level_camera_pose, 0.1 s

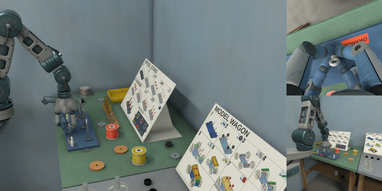R -343 703 1288, 2 100 1, 74 -3 67, 8, tips 0 -13 156, 13 0 157, 0 14 157, -13 0 157. Base. Camera 1544, 0 39 92, 100 0 0
R414676572502600501574497567008t500500500i500500500m500500500r500500500 B500500500

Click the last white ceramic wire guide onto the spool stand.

R414677572502600501574497567000t500513493i478500487m500479487r522500487
